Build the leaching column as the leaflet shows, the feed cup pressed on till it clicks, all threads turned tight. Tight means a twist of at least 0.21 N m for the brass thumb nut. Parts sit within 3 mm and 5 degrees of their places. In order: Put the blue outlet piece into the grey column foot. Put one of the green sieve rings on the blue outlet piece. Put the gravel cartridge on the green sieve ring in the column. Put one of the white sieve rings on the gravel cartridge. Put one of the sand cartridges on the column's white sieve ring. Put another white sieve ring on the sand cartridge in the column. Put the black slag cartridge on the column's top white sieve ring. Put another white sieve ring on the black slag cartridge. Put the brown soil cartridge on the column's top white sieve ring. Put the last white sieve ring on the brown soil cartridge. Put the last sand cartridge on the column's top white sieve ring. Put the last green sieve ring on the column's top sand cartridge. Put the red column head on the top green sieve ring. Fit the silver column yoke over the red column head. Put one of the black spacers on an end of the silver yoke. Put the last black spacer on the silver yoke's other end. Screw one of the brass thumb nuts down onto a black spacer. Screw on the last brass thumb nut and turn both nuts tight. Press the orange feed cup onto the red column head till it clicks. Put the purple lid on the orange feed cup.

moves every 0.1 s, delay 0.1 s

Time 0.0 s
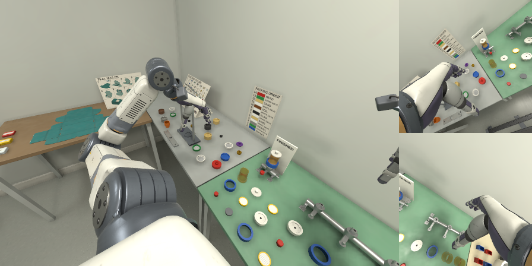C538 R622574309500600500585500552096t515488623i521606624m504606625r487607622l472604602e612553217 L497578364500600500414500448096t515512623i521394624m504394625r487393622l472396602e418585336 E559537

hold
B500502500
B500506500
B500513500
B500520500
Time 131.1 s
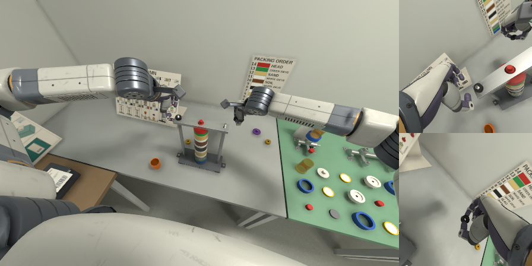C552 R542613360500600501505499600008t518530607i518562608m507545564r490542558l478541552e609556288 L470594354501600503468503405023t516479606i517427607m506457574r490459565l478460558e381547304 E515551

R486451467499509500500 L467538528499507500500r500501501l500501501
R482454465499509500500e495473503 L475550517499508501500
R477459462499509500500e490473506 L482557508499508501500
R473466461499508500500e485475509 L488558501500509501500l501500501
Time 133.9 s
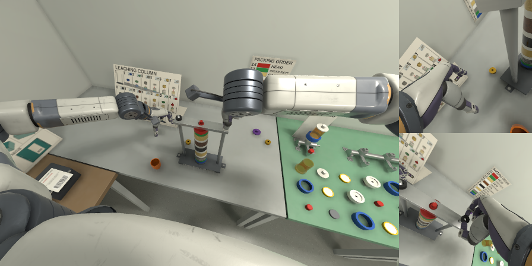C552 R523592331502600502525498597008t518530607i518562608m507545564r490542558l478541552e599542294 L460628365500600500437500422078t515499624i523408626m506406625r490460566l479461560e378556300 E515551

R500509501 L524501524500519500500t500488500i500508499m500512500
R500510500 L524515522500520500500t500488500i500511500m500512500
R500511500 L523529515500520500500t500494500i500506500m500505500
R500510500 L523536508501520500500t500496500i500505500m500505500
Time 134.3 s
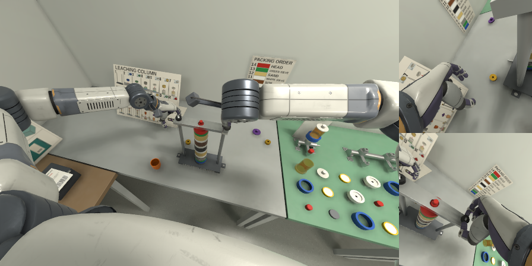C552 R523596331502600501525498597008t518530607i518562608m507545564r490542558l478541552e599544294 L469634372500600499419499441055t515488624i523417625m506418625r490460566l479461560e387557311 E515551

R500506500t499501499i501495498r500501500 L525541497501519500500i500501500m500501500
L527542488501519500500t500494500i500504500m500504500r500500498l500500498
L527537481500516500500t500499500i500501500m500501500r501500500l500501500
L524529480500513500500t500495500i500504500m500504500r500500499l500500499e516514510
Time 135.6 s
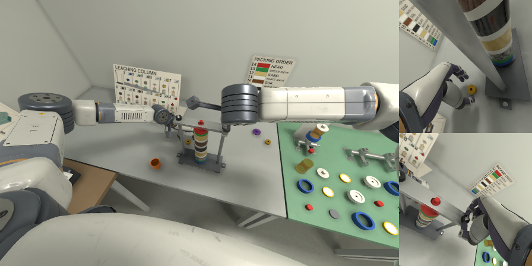C552 R523596331502600502525498597008t517530606i519561608m507545564r490542558l478541552e599544294 L484655364500600500405500469048t515485624i523422625m507422625r490460566l478461559e400568319 E515551

Rt500498500i500502500 L500519500500500501500t500495500i500505500m500505500
Rt500495502i500504500 L500513501t500496500i500505500m500505500
R500499500t499490501i499511500m500499502r500500502l500500502 L500507500t500496500i500505500m500505500
R501498500t498489501i498512500m500499505l501498503 Lt500496500i500505500m500505500
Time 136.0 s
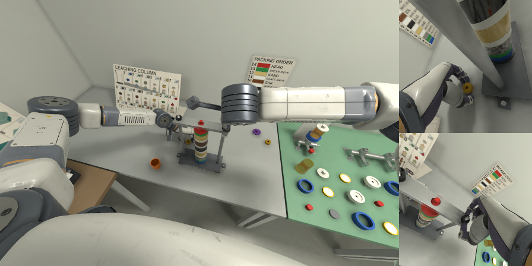C552 R523596331502600501525498597018t517523607i518569608m507544566r490542559l478541553e599544294 L484661363499600500405499469034t515479624i523430625m506429625r490460566l478461559e401571320 E515551

R503496501500499500500t498490500i498507499m500499507r500497504l501498505 L500500500t500496500i500505500m500505500
R507495502500498500500t500499499i499501500m500500506r500498504 Lt500496500i500505500m500505500
R518500505500497500500t501503499i500499500m500500504r500500503l500500504 Lt500495500i500505500m500505500
R530508507500495500500i500499500m500500503r500501503l500500502 Lt500495500i500505500m500505500
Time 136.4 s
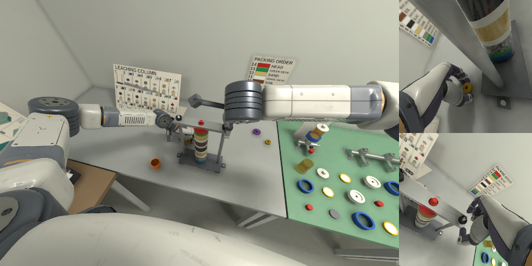C552 R526595332502600501523498597024t516519607i517573608m507544572r490541563l479539557e602543292 L484661363500600500405500469026t515475625i523435626m506434626r490460566l478461559e402571320 E515551

R543517510500494501500r500500502l500500502 Lt500499500i500501500m500501500
R551522512500493501500r500500502e543513464 Lt500491498i500504499m500504498r500500499l501500499
R555526514500493500500r500499501e542514461 Lt501483495i499507497m499507496r500500497l501500497
R554526515500493500500r500499501e535513462 L500499500t502479493i499509497m499509496
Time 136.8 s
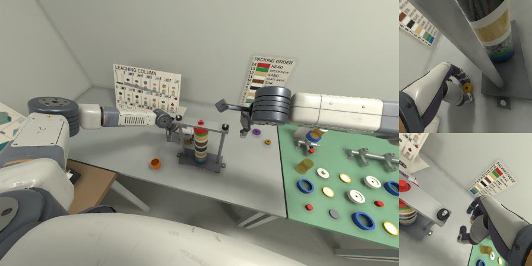C552 R544603336501600501514499599022t517521607i517573608m507543574r490541565l478539559e618549280 L484661363499600500405499469023t515474625i524436625m506436625r490460565l479461558e401572320 E515551

R553528516500493500500e530516463 L498492500r500500497l501500497
R552530517500493501500e526514465 L495483500500499500500t501480494i498511497m500510496r500500497l501500498
R549532519500493501500 L488468500500497500500l500500498
R545534520500492500500 L482458499500496500500r500500497l500500498e477474488
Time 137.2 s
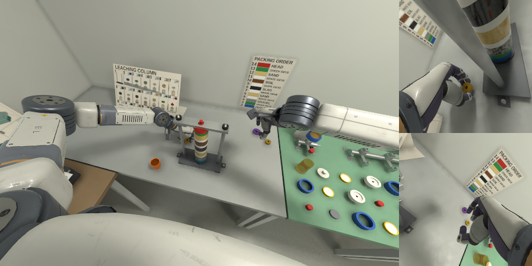C552 R566616344500600501504499600022t517521607i517573608m507544574r490540566l478539559e628554266 L481653363499600500406499467022t515473624i524436625m506436625r490460561l479461555e398568318 E515551

R542538523500492500500 L477449498500495500500e471472482
R539539525500492500500 L478444497500494500500r500499497l500499498e472473480
R538540526500493500500 L484441496500494500500e476474481
R537540526500493500500 L492440495500494500500
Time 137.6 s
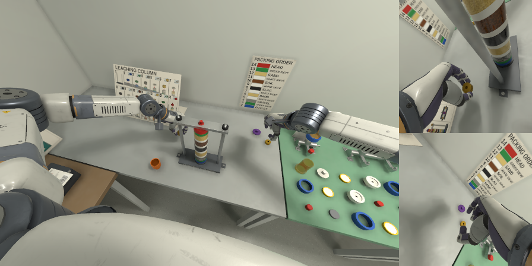C552 R580629352500600500494500600022t517521607i517573608m507544574r490540566l478539559e630559263 L474634362500600501408500461022t515473624i524436625m506436625r490459558l479460553e388558311 E515551

R535538525500494500500 L502439494499494500500r500499498l500499498
R532536523500495500500 L508439494499493500500
R524528518501497500500 L512438494499493500500
R516519513501498500500 L513439493500492500500r499498499l500499500e500479499
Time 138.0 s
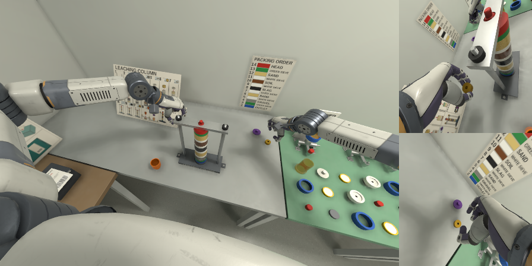C552 R593644362500600500487500599022t517521607i517573608m507544574r490540566l478539559e627564267 L477607360500600500412500452022t515473624i524436625m506436625r490459556l478459551e385550308 E515551

R508511507 L512441487500492500500e501479499
R504506504 L510445479500493500500e499479496
L507452469500495500500
R501501501 L505461464500496500500
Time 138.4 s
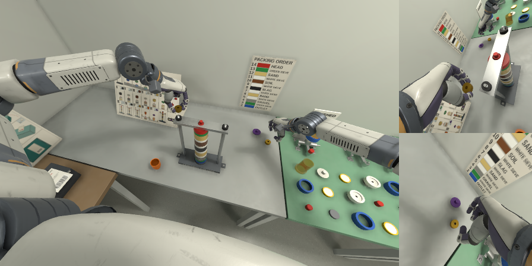C552 R594646363500600500486500599022t517521607i517573608m507544574r490540566l478539559e626566268 L480589353500600501417500445022t515473624i524436625m506436625r490457556l478458551e384542306 E515551

L503473468499497500500
L502483477499498500500
R500500500 L501491486
L501496492
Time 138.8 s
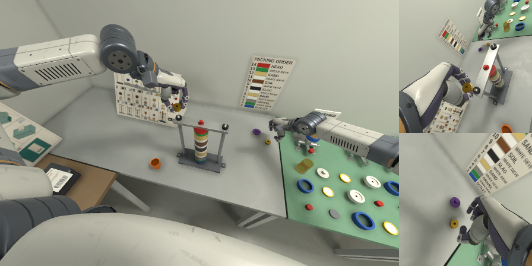C552 R595646363500600500486500599022t517521607i517573608m507544574r490540566l478539559e626566268 L481581343500600500418500442022t515473624i524436625m506436625r490457556l478458551e382540304 E515551

hold
L500499498
hold
hold
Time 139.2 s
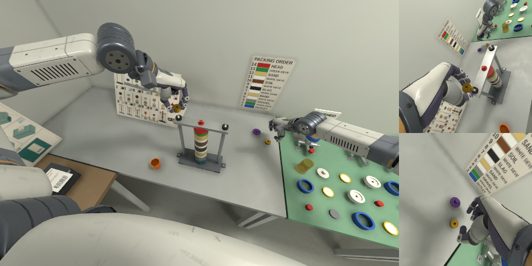C552 R595646363500600500486500599022t517521607i517573608m507544574r490540566l478539559e626566268 L481580341500600500418500442022t515473624i524436625m506436625r490457556l478458551e382540304 E515551

hold
Rt500500501i500501502m500500501
Rt501495508i500508510m499501511
Rt501484516i501520517m498513534
Rt501473515i505527513m499543547
Rt498473507i507522505m501557537
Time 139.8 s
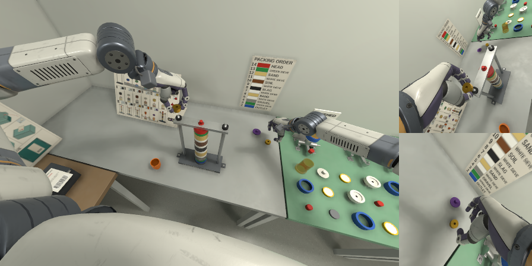C552 R595646363500600500486500599068t518500624i519598625m505568618r490540566l478539559e626566268 L481580341500600500418500442022t515473624i524436625m506436625r490457556l478458551e382540304 E515551

Rt499483501i506511500m502547516
Rt498493500i503505500m501526502
Rt498497500
hold
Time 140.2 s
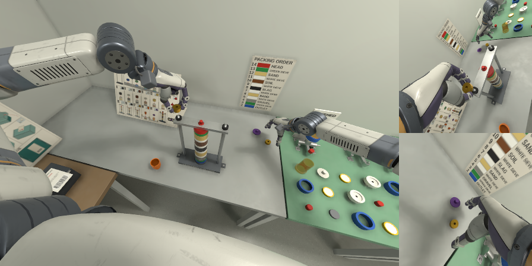C552 R595646363500600500486500599096t515488623i524606624m506606626r490540566l478539559e626566268 L481580341500600500418500442022t515473624i524436625m506436625r490457556l478458551e382540304 E515551

hold
R497490499t500512501i500484501m500488500 L500505500499500499500
R492482498500499500500t500516501 L500510501498500498500
R483480496t500515501i500487501m500489500e502488500 L500514501498500498500
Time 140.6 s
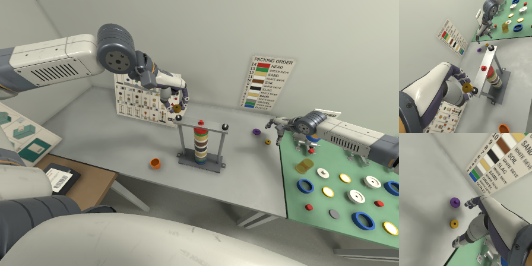C552 R593643363500600500486500599082t515498624i523593625m506597626r490540566l478539559e626565267 L481582341501600499418500442022t515473624i524436625m506436625r490457556l478458551e382541303 E515551

R476490493t500512500i500488500m500489500 L500513500
R477507494t500512500i500489500m500488500 L500511500499500499500
R487523497t500506500m500488500 L500508500
R504532502t500504500m500495500 L500505501
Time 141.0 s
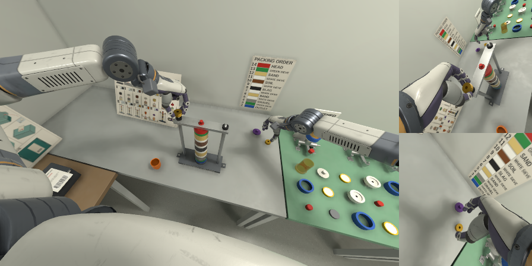C552 R586643361500600500486500599055t515512624i523580625m506583626r490540566l478539559e626565269 L481586342503600497418501442022t515473624i524436625m506436625r490457556l478458551e382543303 E515551

R518531505t500499500m500500499 L501504500
R523524506t500506500i500497500m500498499r500500499 L501502500500502500500
R519514505t500502500i500499500m500498500r500500501 L500501500500507500500
R512507503t500507500i500496500m500496500r500500499 L500501500500521500500
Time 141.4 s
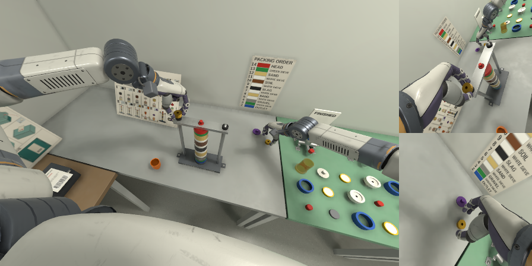C552 R593653363500600500486500599049t515515625i523578625m506580625r490540566l478539559e624569270 L481587342503600497416501445022t515473624i524437625m506436625r490457556l478458551e381543303 E515551

R507503502t500499500i500501500m500499500r500500501 L500501500500536501500
L500501500500549501500e512514516
R502501501 L500501500500556500500
L500501500499559500500
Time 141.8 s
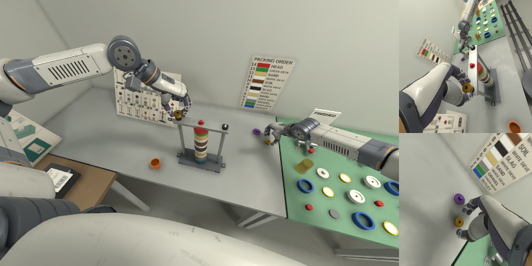C552 R594654363500600500486500599049t515515624i523579625m506579625r490540566l478539559e624570270 L481587342500600497400500499022t515473624i524437625m506436625r490457556l478458551e385547308 E515551

R500500500 L500501500499561500500t502480494i498511496m500509497
L500501499500548500500
L500501499500526499500
L499500499500508500500
